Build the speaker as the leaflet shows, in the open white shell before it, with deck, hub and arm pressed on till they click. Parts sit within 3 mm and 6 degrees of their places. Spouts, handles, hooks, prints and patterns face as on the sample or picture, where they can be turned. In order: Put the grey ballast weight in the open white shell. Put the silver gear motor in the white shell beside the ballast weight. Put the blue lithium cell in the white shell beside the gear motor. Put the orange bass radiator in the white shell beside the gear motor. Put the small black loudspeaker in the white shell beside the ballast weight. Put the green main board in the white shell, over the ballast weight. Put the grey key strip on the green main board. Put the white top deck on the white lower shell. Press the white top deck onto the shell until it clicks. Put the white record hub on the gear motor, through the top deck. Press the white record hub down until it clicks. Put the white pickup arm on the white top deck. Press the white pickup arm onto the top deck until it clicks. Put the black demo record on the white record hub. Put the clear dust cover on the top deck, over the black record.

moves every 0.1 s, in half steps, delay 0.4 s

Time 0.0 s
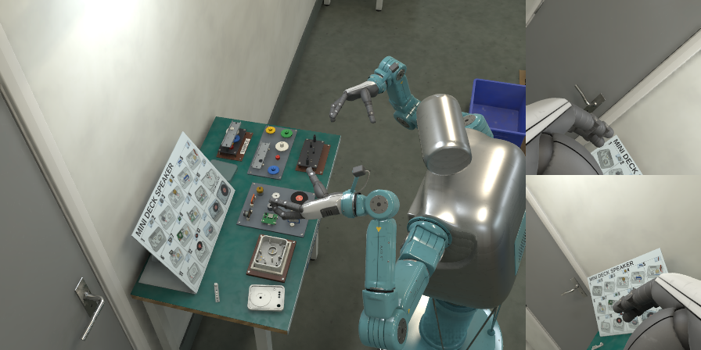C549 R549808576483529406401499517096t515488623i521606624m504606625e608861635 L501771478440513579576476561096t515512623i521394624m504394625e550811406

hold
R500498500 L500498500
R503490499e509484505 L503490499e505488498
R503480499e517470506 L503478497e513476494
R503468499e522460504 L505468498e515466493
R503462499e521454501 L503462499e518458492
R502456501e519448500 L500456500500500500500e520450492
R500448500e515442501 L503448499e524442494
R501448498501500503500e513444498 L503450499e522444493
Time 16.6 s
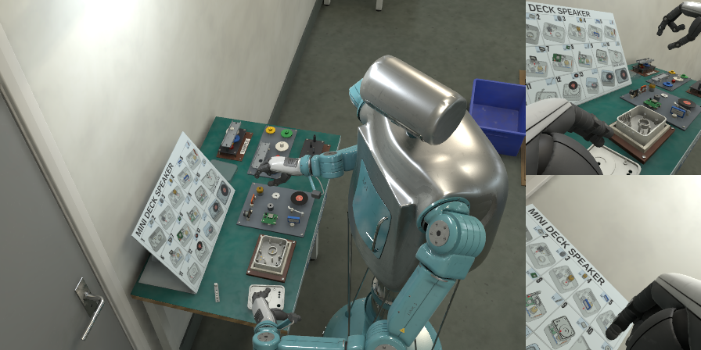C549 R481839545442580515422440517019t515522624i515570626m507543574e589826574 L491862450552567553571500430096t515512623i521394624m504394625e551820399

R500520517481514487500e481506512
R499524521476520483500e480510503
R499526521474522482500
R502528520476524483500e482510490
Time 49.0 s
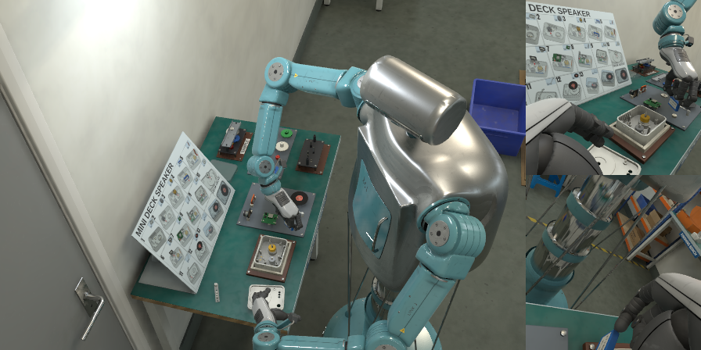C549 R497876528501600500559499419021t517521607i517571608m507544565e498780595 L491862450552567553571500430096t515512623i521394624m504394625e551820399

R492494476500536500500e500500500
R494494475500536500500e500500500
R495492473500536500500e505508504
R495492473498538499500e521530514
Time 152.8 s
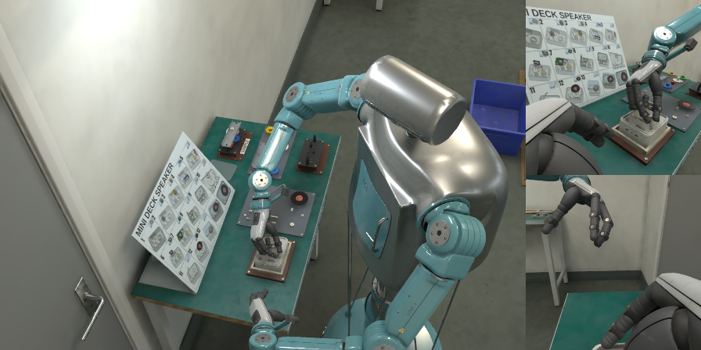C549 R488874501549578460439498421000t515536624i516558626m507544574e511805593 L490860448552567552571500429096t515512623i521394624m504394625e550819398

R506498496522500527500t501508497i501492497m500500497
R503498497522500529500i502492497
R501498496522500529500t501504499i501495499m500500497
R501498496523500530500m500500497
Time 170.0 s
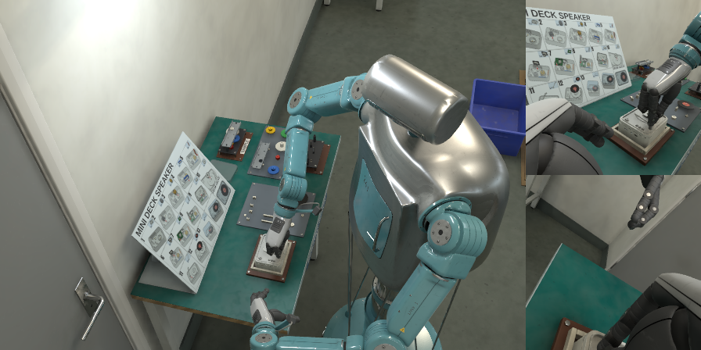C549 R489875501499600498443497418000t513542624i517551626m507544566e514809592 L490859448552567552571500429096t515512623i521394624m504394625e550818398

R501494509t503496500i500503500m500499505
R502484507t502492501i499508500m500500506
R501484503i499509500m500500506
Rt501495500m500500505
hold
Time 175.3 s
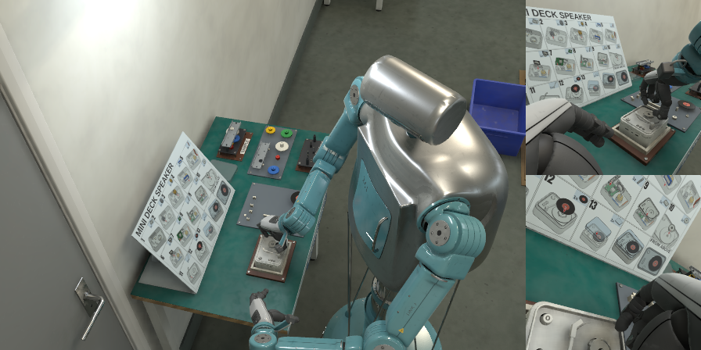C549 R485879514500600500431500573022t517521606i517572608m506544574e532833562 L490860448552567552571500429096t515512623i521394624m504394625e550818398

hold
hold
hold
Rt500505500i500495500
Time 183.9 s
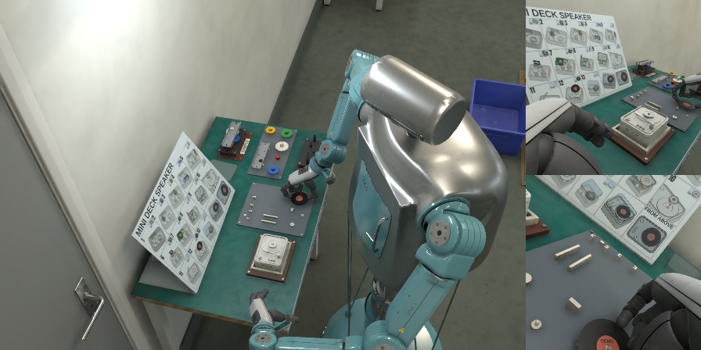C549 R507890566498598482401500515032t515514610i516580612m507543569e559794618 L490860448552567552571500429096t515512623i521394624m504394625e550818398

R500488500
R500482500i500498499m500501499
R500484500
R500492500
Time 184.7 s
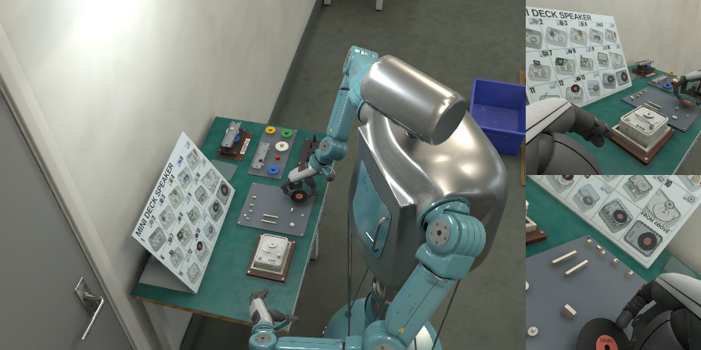C549 R507887566498598482401501515032t515514611i516579611m507544566e558791620 L490860448552567552571500429096t515512623i521394624m504394625e550818398

R479484452502520501500
R472480435502526501500
R467476418503532499500e508598437
R463474408505534498500e501612413
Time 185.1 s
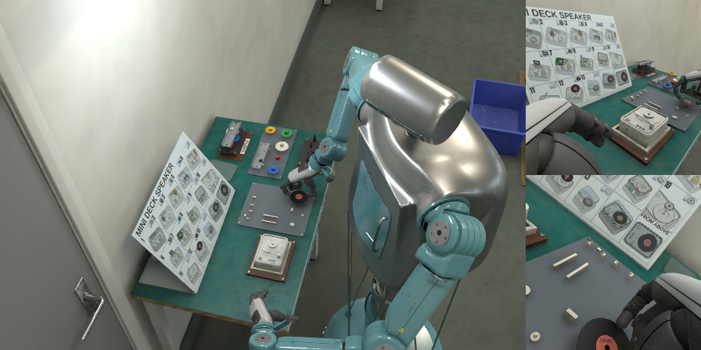C549 R506886563497598483402500518032t515514611i516579611m507544566e558794618 L490860448552567552571500429096t515512623i521394624m504394625e550818398

R462472404505536498500e494616392
R462470404503536499500e485606376
R461470406503536499500e472592365
R461472406503536497500e462572357
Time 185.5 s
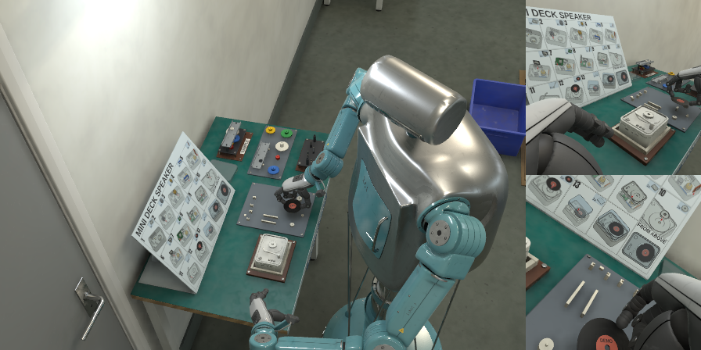C549 R500882550494599485407500536032t515514611i516579611m507544566e560807611 L490860448552567552571500429096t515512623i521394624m504394625e550819398

R463472408503534497500e455552359
R468478416503532497500e456532372
R478502443503522499500
R487526470500512500500
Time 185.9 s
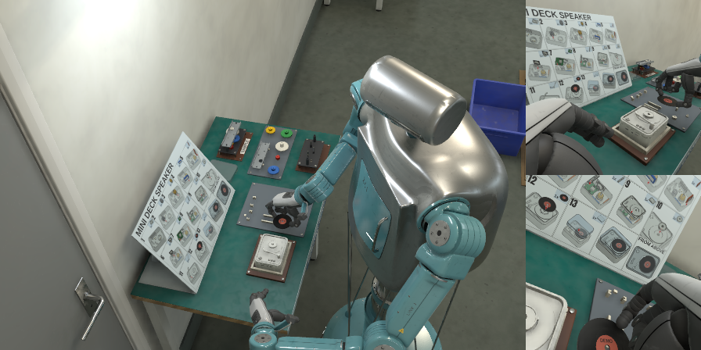C549 R492876530492599489420500560032t515514611i516579611m507544566e557829585 L490860448552567552571500429096t515512623i521394624m504394625e550819398

R495530490500504500500
R501522498
hold
hold
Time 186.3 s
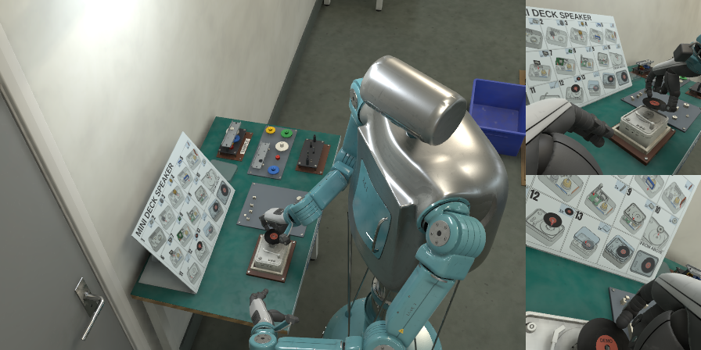C549 R486874515492599493433500574032t515514611i516579611m507544566e549837560 L490860448552567552571500429096t515512623i521394624m504394625e550818398

R499500502
hold
hold
hold
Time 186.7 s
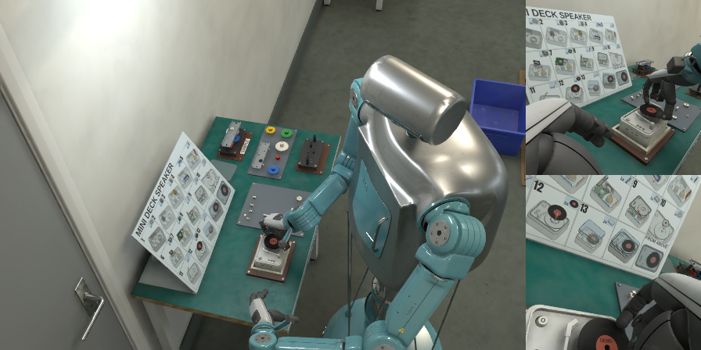C549 R486877514492599493433500575032t515514611i516579611m507544566e549837557 L490860448552567552571500429096t515512623i521394624m504394625e550818398

R500502500503500497500
R500502500506502494500
R499502497507502492500
R499504497507500492500
R498506499506500494500
R498506499504500495500
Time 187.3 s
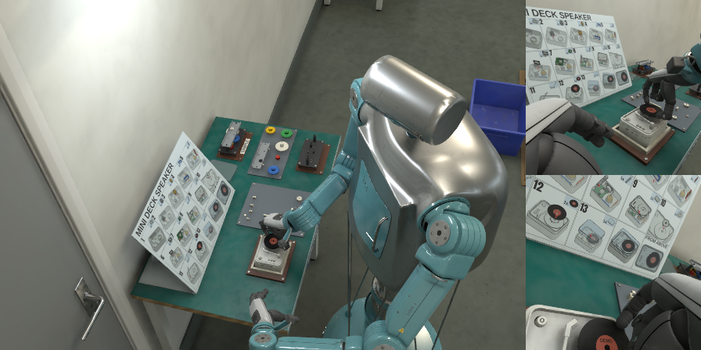C549 R486878514494600495433500575032t515514611i516579611m507544566e548837556 L490860448552567552571500429096t515512623i521394624m504394625e550818398

R497504497
R495504496500500500500
R497504497496500505500
R498502499493500508500
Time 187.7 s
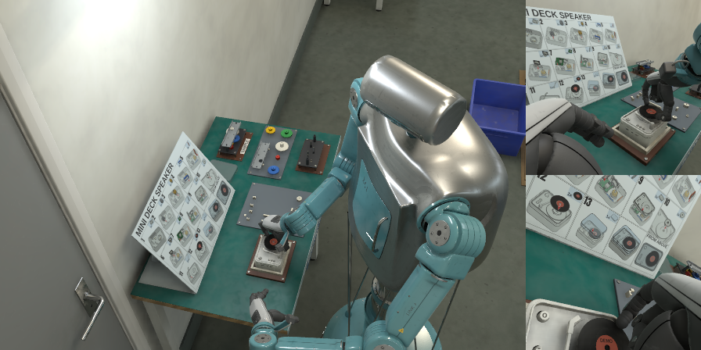C549 R486879514499600499434500575032t515514611i516579611m507544566e547837554 L490860448552567552571500429096t515512623i521394624m504394625e550818398

R502504501493500508500
R502506501494500506500
R502506501494500504500
hold
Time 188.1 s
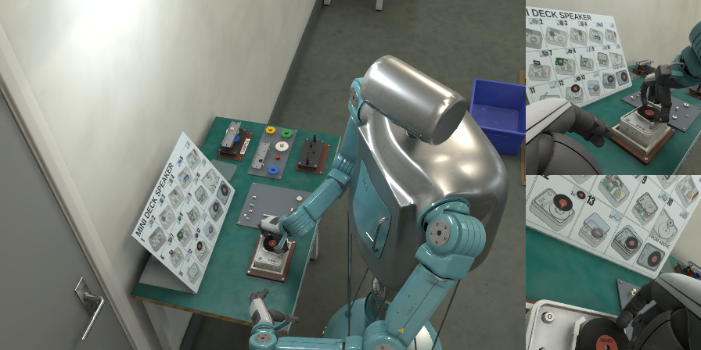C549 R485879513499600499434500575032t515514611i516579611m507544566e546837554 L490860448552567552571500429096t515512623i521394624m504394625e550818398

R500504500
hold
hold
R500504500504500495500
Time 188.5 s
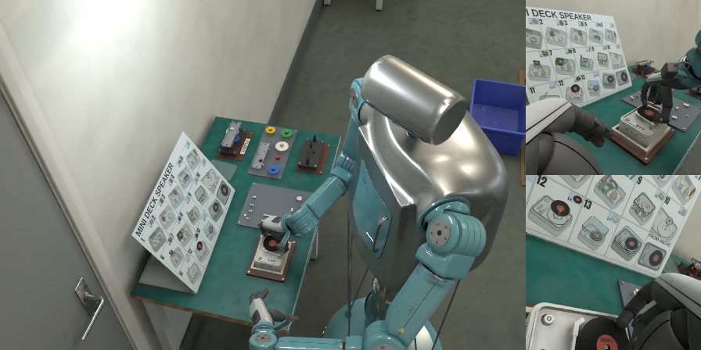C549 R485880513493600494434500575032t515514611i516579611m507544566e549837556 L490860448552567552571500429096t515512623i521394624m504394625e550818398

R498502499507500492500
R499500497510500491500
R499500497508500490500
R501500498508500490500
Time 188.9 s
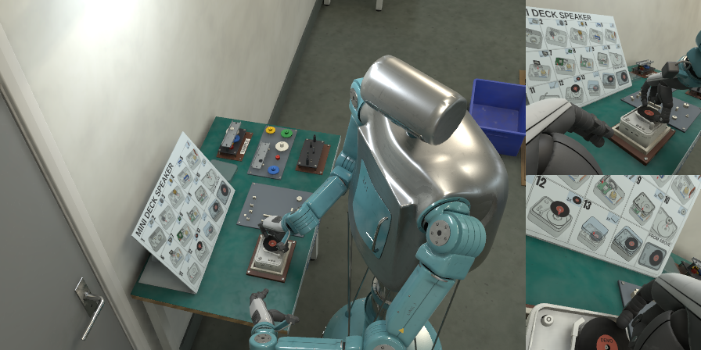C549 R485880513493600494434500575032t515514610i516579611m507544566e549837556 L490860448552567552571500429096t515512623i521394624m504394625e550818398

R498498499507500492500
hold
hold
R500498500
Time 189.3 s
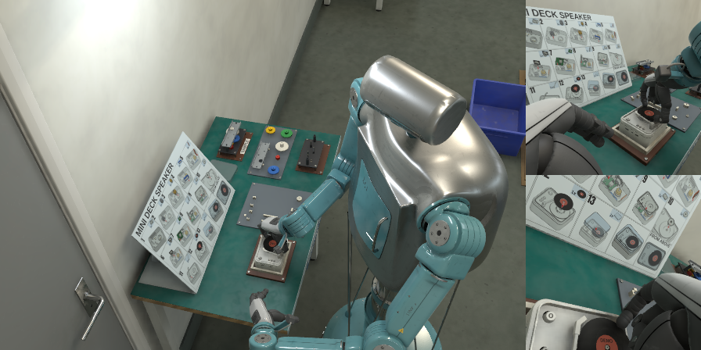C549 R485880513500600500434501575032t515514611i516579611m507544566e546837553 L490860448552567552571500429096t515512623i521394624m504394625e550818398

hold
hold
R500500500497498503500
R502500501495498507500
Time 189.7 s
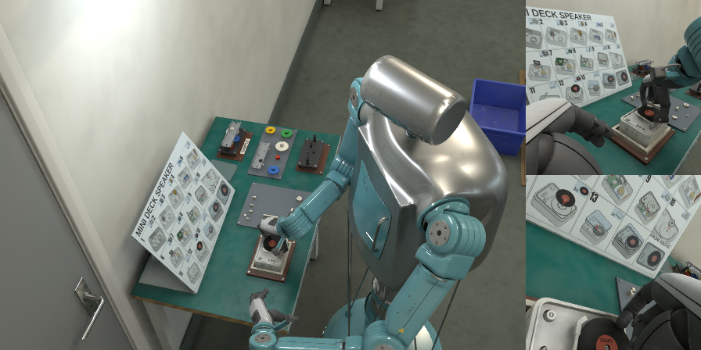C549 R485879513503600502434500575032t515514611i515579611m507544566e545837551 L490860448552567552571500429096t515512623i521394624m504394625e550818398

R502502501493500508500
R501504503493500508500
R499504502493500508500e508500520
R501504503493500508500
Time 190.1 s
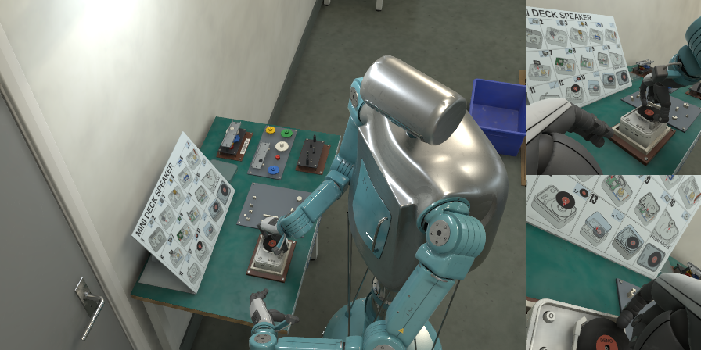C549 R485879513501600501433500575032t515514611i516579611m507544566e545837552 L490860448552567552571500429096t515512623i521394624m504394625e550818398

hold
hold
hold
Rt500502499
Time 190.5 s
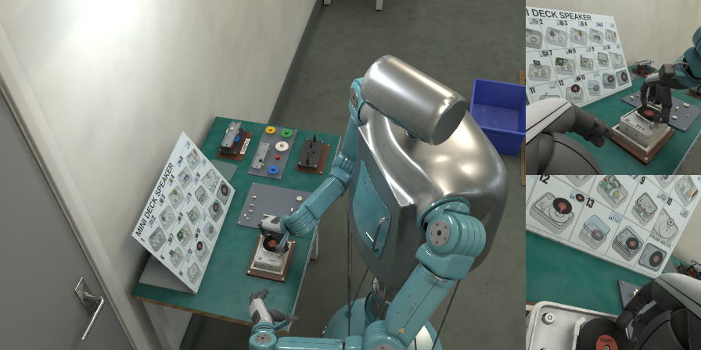C549 R485880513495600496433500575032t515514611i516579611m507544566e547837555 L490860448552567552571500429096t515512623i521394624m504394625e550818398

R500498500t500501499i500499500m500500502
R500496500t500499501i500501501m500499505
Rt500498501i500503501m500499507
R500498500t500497501i500503501
Rt500498501m500500503
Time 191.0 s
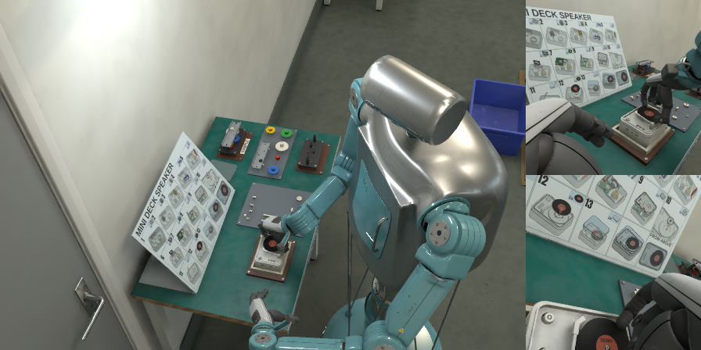C549 R485880514494600495433500575032t515514610i515579611m507544566e548837556 L490860448552567552571500429096t515512623i521394624m504394625e550818398

hold
hold
R500488500
R500476500
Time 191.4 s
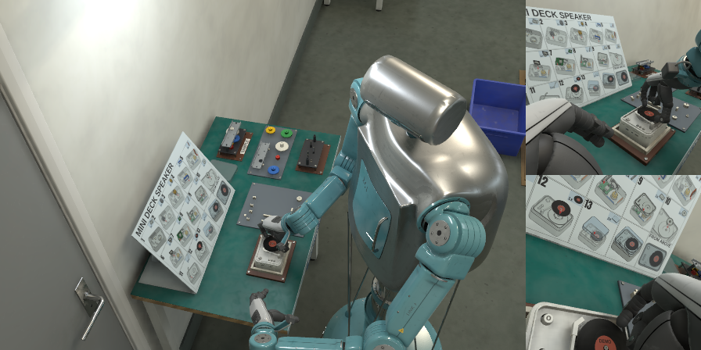C549 R485879514494600494433500575035t515512611i515582612m507543573e548837556 L490860448552567552571500429096t515512623i521394624m504394625e550818398

R498470499
R500474500
R500484500
hold
hold
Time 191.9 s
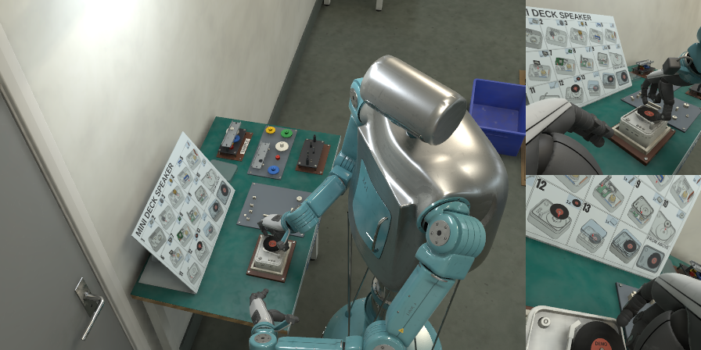C549 R485876513494600494433500575036t515512612i515582612m507543574e547837556 L490860448552567552571500429096t515512623i521394624m504394625e550818398

hold
Ri499501502
Rt501496506i499506508
Rt502488511i499515512
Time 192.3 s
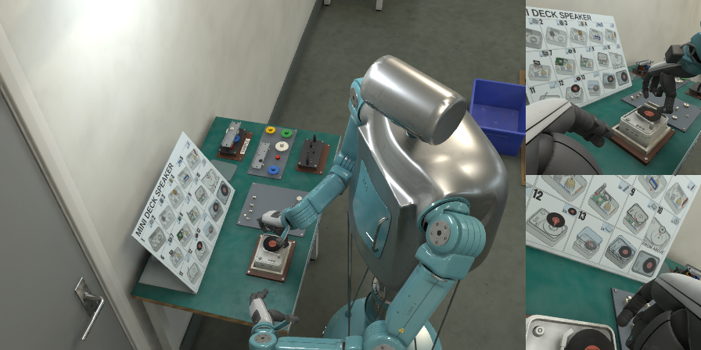C549 R485873513494600495433500575036t515512612i515582613m507543574e547837556 L490860448552567552571500429096t515512623i521394624m504394625e550818398

Rt501481511i501520509
Rt498481505i501516503
Rt501487501
Rt499494499
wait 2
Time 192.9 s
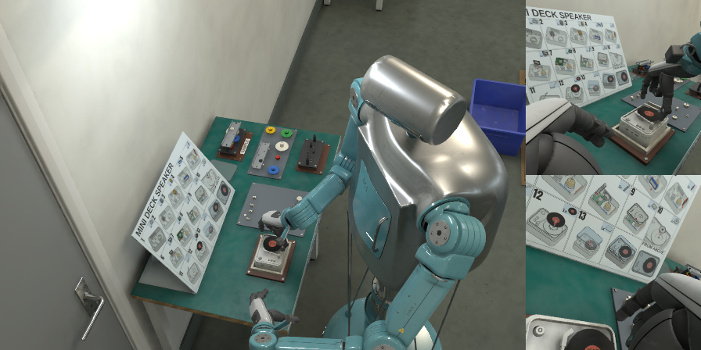C549 R485873513494600495433500575061t517497624i515602624m507543574e547837556 L490860448552567552571500429096t515512623i521394624m504394625e550818398

R500482500t499502501i500499501
R499460502t500514504i500486504m500500499
R499436510497504503500t500502501i500498501m500500501
R498422525494510504500e508502488
R495428551492518510500t500495499i500505499e525502496
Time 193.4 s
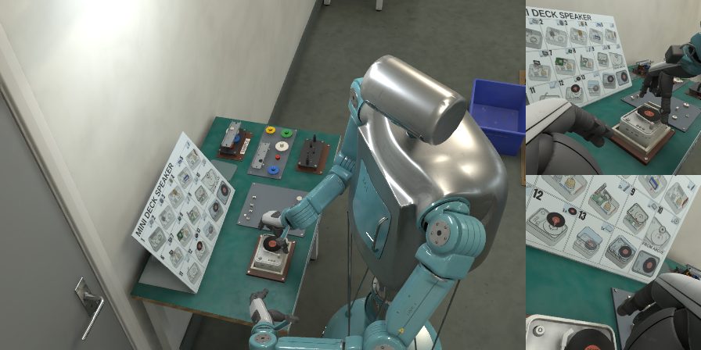C549 R485873513494600495433500575072t515488623i515606624m507543574e547837556 L490860448552567552571500429096t515512623i521394624m504394625e550818398

R493450574491526514500e531502520
R492476588490530518500
R491492590490530518500
R491500590491530518500
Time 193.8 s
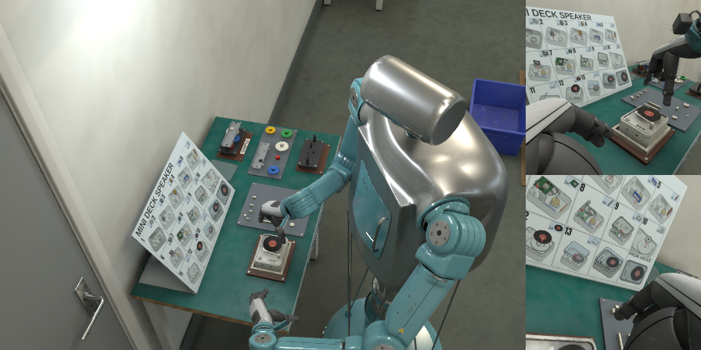C549 R484861516492599492436501577064t515493625i515600625m507543574e547837555 L490860448552567552571500429096t515512623i521394624m504394625e550818398

R491502590493532521500
R491502590495532521500
R492502588495532521500
R492502588496532522500
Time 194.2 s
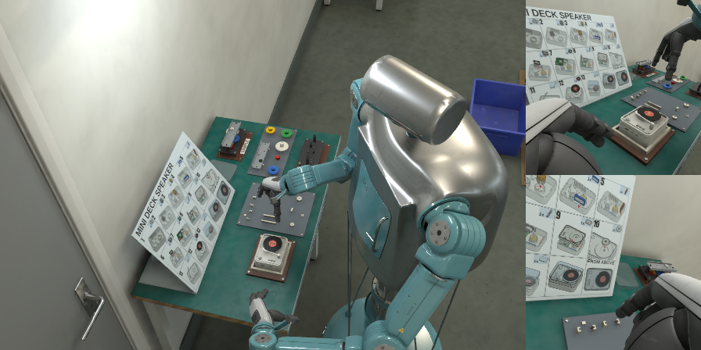C549 R482854533479597487453501588067t515491624i515603625m507543575e555837561 L490860448552567552571500429096t515512623i521394624m504394625e550818398

R492502588496532522500
R492502588498530523500
R491502586501530522500e522492514
R491502586501532522500e515494512
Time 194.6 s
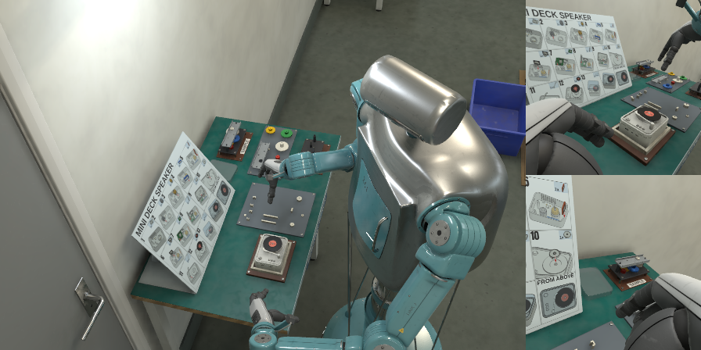C549 R480854552462592489474501597067t515491624i515603625m507543575e564835568 L490860448552567552571500429096t515512623i521394624m504394625e550818398

R490502588503532522500e510496508
R491502586503532522500e506498502
R487502585503532522500e497500501
R471502581505530521500e473506499
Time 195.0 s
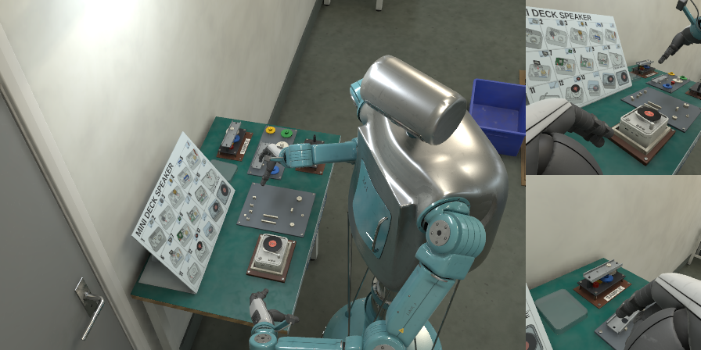C549 R477854571446584498496500600067t515491624i515603625m507543575e570833572 L490860448552567552571500429096t515512623i521394624m504394625e550818398

R449502573507526517500e448512492
R422500551504518512500e420516480
R404500525504512508500e401510480
R395508507e395502484
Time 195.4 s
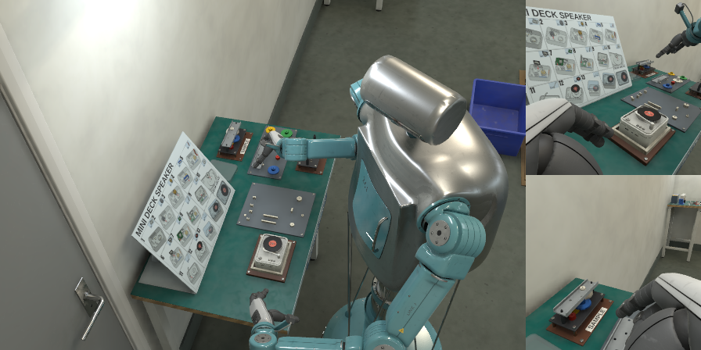C549 R474854593433573515522501597067t515491624i515603625m507543575e570833573 L490860448552567552571500429096t515512623i521394624m504394625e550819398

R396518499e400496488
R414542497e420494486
R434564495e440492485
R462572495
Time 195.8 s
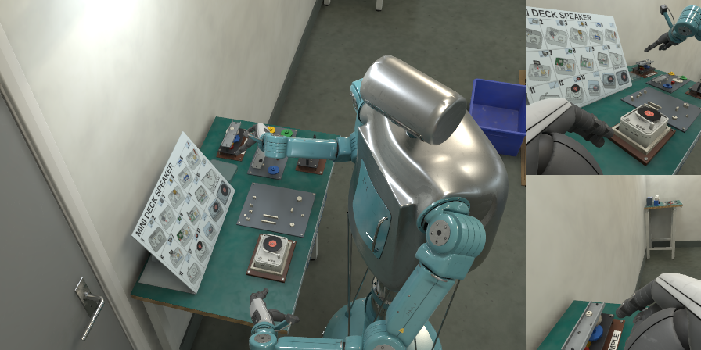C549 R459855602430567525534500594067t515491624i515603625m507543575e556835570 L490860448552567552571500429096t515512623i521394624m504394625e550818398

R484572497
R497570497
R500566500
R500556500
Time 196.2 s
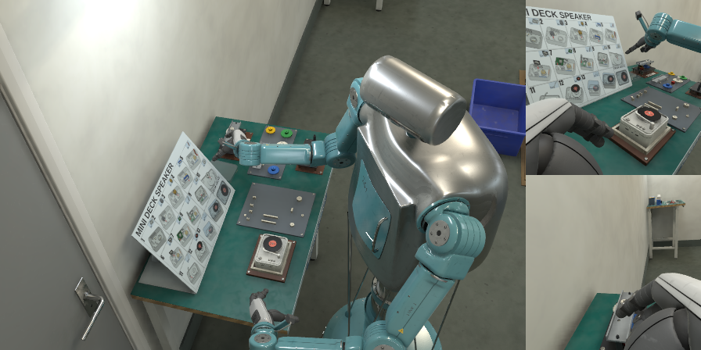C549 R441863602430567526534500594067t515491624i515603625m507543575e538834567 L490860448552567552571500429096t515512623i521394624m504394625e550819398

R501542498
R501524498
hold
hold
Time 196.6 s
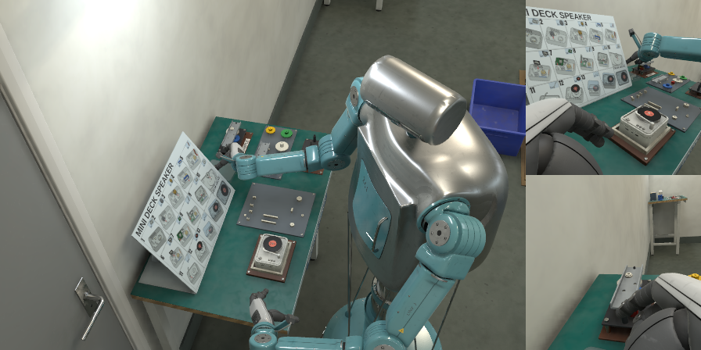C549 R439877602430567526534500594067t515491624i515603625m507543575e534833565 L490860448552567552571500429096t515512623i521394624m504394625e550819398

hold
R502510501
R502520501
R500526500
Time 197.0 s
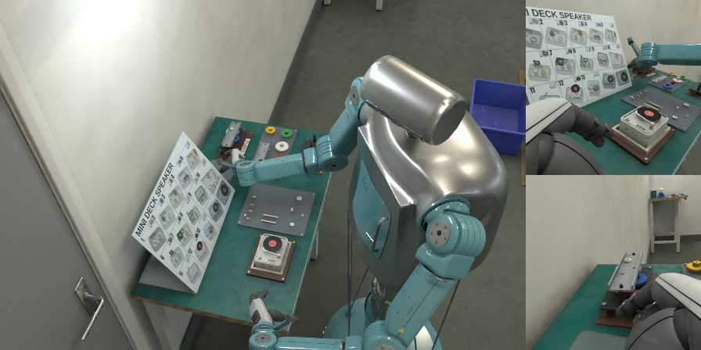C549 R439883602430567525534500594067t515491624i515603625m507543575e533833564 L490860448552567552571500429096t515512623i521394624m504394625e550819398

R500526500
R500522500
R500516500
R500508500
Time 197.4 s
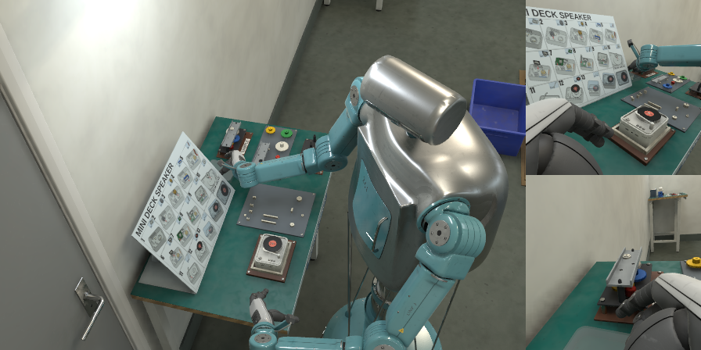C549 R439886602430567525534500594067t515491624i515603625m507543575e532833564 L490860448552567552571500429096t515512623i521394624m504394625e550819398

hold
hold
Rt500506501i500492501
hold
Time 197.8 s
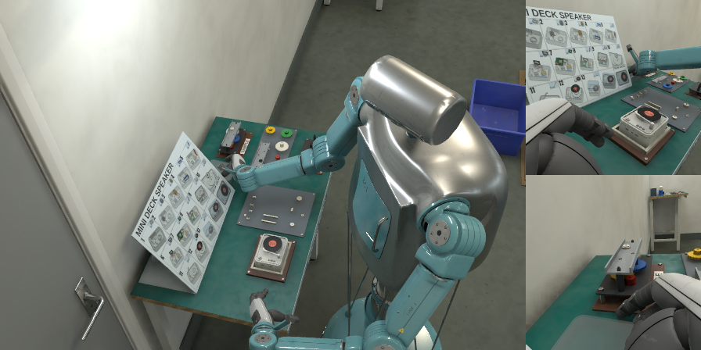C549 R439890602430567525534500594067t515491624i515603625m506543575e530832563 L490860448552567552571500429096t515512623i521394624m504394625e550819398

Rt500506500
Rt500504500i500496500
Rt500503500i500496500
Rt500499500i500496500
Rt500503500i500498500m500500499
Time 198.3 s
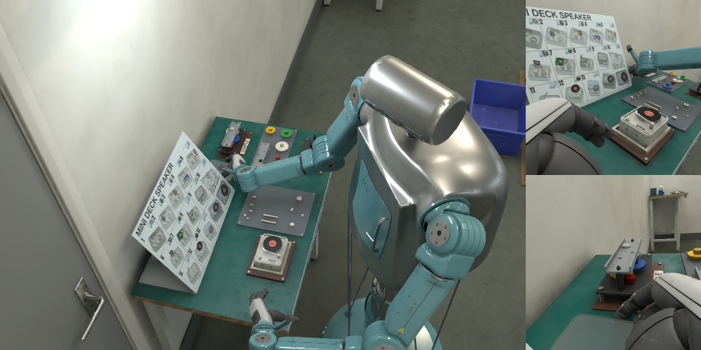C549 R439890602430567525534500594058t515496625i515595626m506543575e530832563 L490860448552567552571500429096t515512623i521394624m504394625e550819398

Rt500508501i500495501m500500497
Rt500510501i500495501
Rt500510501i500492501m500500497
Rt500508501m500500497
Rm500500497
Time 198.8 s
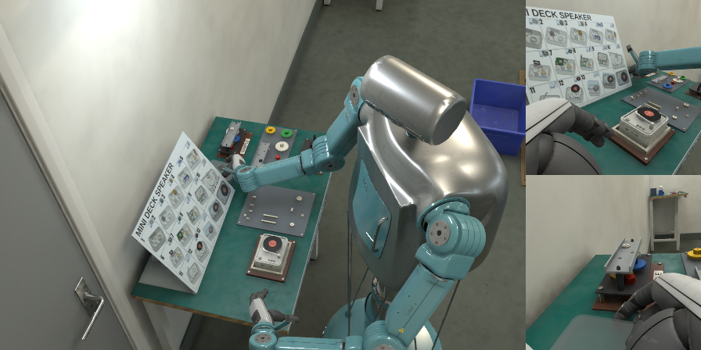C549 R439890602430567525534500594056t515497624i515593625m506543574e530832563 L490860448552567552571500429096t515512623i521394624m504394625e550819398

Rm500500497
R500490500m500500497
R500472500
R500452500m500500497
R500434500e522504514
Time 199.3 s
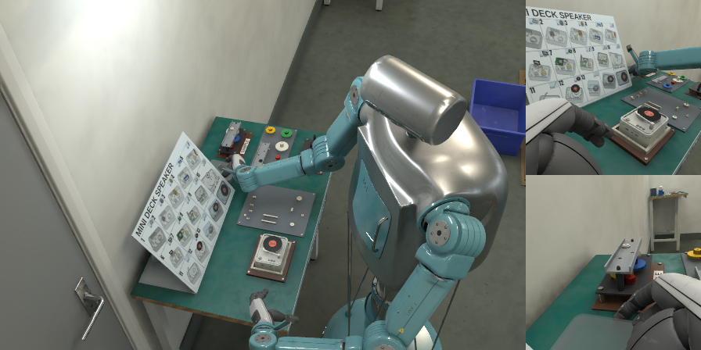C549 R439890602430567525534500594054t515499625i515593626m507544569e530832563 L490860448552567552571500429096t515512623i521394624m504394625e550819398

R506420500m500500497e527504518
R515408501e532504518
R537412503
R567428503m500501499
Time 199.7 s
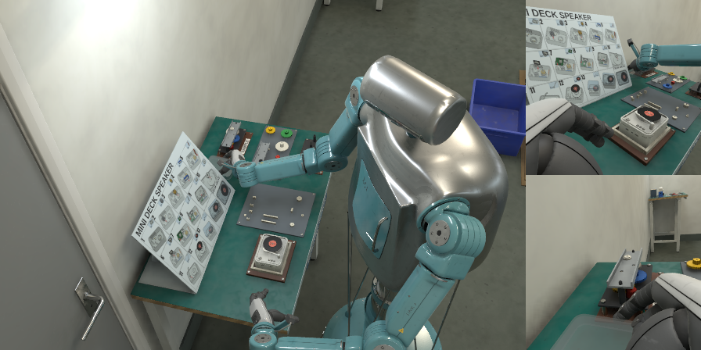C549 R439883602430567525534500594054t515499625i515593626m507544566e533833563 L490860448552567552571500429096t515512623i521394624m504394625e550819398

R591454501
R604478501499500502500e603504515
R605494491499494502500e614496515
R599498472500484500500e619484519
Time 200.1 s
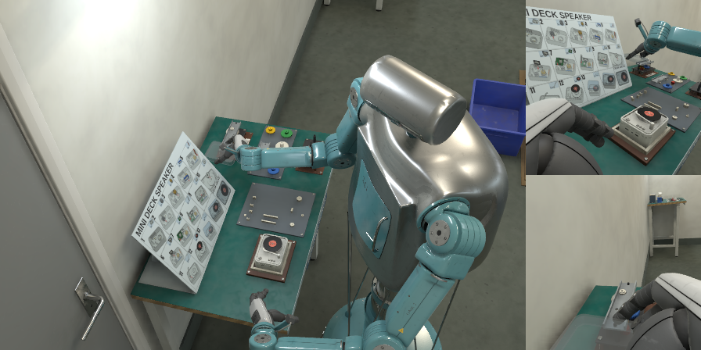C549 R445865602430567525534500594054t515499625i515593626m507544564e540834567 L490860448552567552571500429096t515512623i521394624m504394625e550818398

R579500452500474500500e603474526
R546502436500466500500e577472527
R523502430500462500500e553476523
R511502427500460500500e539478520
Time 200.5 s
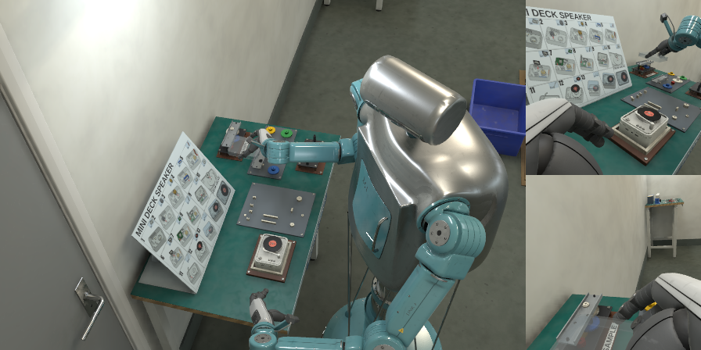C549 R466860601429567522531500595054t515499625i515593626m507544563e561835570 L490860448553567552571500429096t515512623i521394624m504394625e550819398

R508500429500460500500e532478522
R508500429500460500500e525478524
R508500429500460500500e520480526
R507500428500460500500e513480528
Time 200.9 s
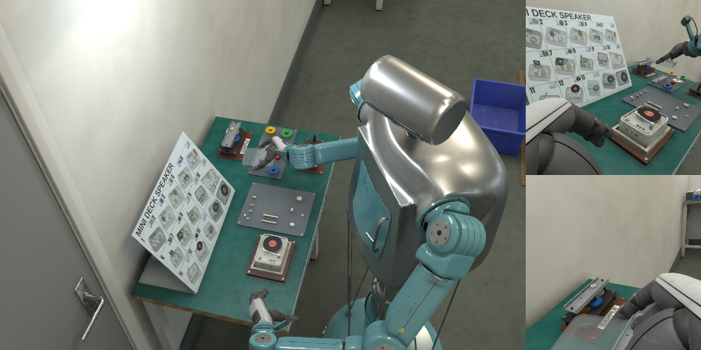C549 R475860586426567504506500600054t515499625i515593626m507544563e579830575 L490860448552567552571500429096t515512623i521394624m504394625e550818398

R507500426500460500500e507482528
R507500426500460500500e500484530
R508500429500460500500e496486530
R507500428498460499500e489486530
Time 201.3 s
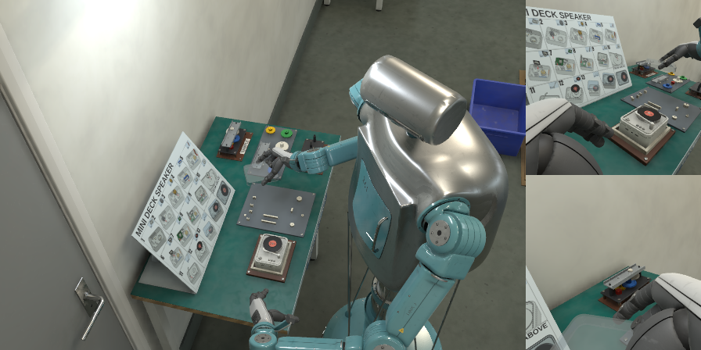C549 R477860568428567480473500596054t515499625i515593626m507544563e585824581 L490860448552567552571500429096t515512623i521394624m504394625e550818398

R507500428498460499500e481488529
R505498427499460502500e475492529
R505498427499462502500e468494529
R505500425500462500500
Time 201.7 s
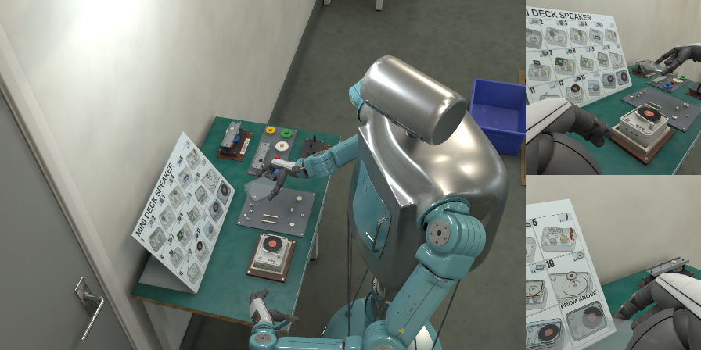C549 R479860554436567463450500587054t515499625i515593626m507544563e585822586 L490860448552567552571500429096t515512623i521394624m504394625e550819398

R505500425500460500500
R505500425498460499500
R505500427498460499500
R505500427500460500500e435500521
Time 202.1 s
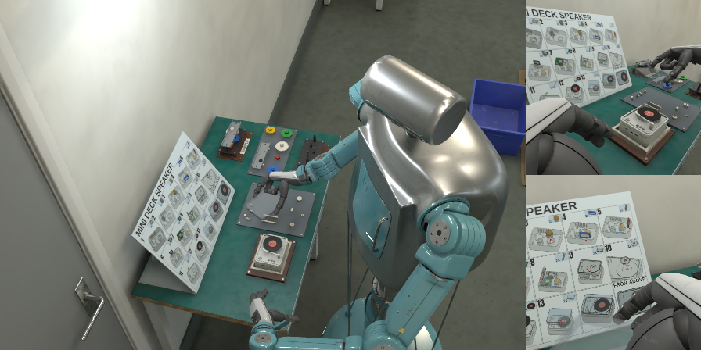C549 R481860537448567446428500569054t515499625i515593626m507544563e580820591 L490860448552567552571500429096t515512623i521394624m504394625e550819398

R505510432500464500500
R503528444500470500500
R503544461500478500500
R502554484
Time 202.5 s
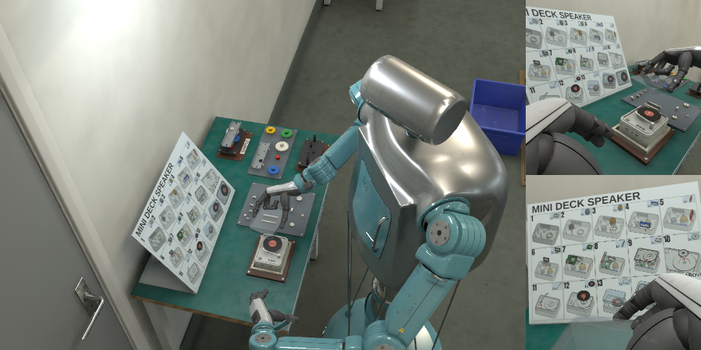C549 R483860519468567432409499542054t515499625i515593626m507544563e567821596 L490860448552567552571500429096t515512623i521394624m504394625e550819398

R499550496
R500534500
R499516502
hold
